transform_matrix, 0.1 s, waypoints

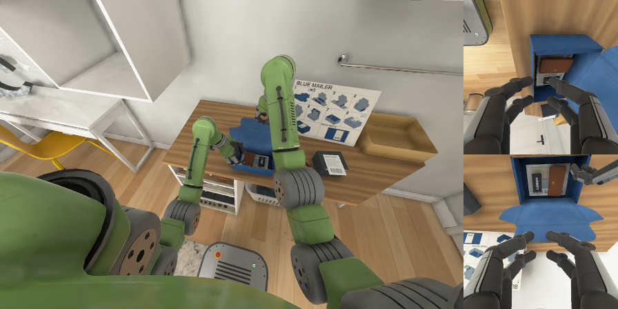R 636 -42 280, 37 0 -93, -1 100 0, 18, tips 19 -17 146, 18 16 145, -18 17 145, -18 -16 145. L 524 53 118, 20 -49 -85, 98 6 20, 24, tips 18 20 147, 18 -20 146, -18 -20 146, -18 20 146. Base. Camera 104 -31 724, 57 17 -81, 24 -97 -3
right matrix: -0.930 -0.009 0.367 0.636 -0.010 1.000 -0.001 -0.042 -0.367 -0.005 -0.930 0.280; gripper: 0.018; thumb: 0.019 -0.017 0.146; index: 0.018 0.016 0.145; middle: -0.018 0.017 0.145; ring: -0.018 -0.016 0.145
left matrix: 0.042 0.978 0.203 0.524 0.869 0.064 -0.491 0.053 -0.493 0.198 -0.847 0.118; gripper: 0.024; thumb: 0.018 0.020 0.147; index: 0.018 -0.020 0.146; middle: -0.018 -0.020 0.146; ring: -0.018 0.020 0.146
base: 0.000 0.000 0.000

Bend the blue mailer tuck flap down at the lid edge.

right matrix: -0.927 -0.010 0.375 0.663 -0.010 1.000 0.002 -0.043 -0.375 -0.002 -0.927 0.286; gripper: 0.025; thumb: 0.019 -0.020 0.147; index: 0.018 0.020 0.146; middle: -0.018 0.020 0.146; ring: -0.018 -0.020 0.147
left matrix: 0.051 0.978 0.202 0.518 0.840 0.067 -0.538 0.030 -0.540 0.197 -0.818 0.106; thumb: 0.018 0.021 0.147; index: 0.018 -0.020 0.147; middle: -0.018 -0.020 0.147; ring: -0.018 0.020 0.147
base: 0.000 0.000 -0.001
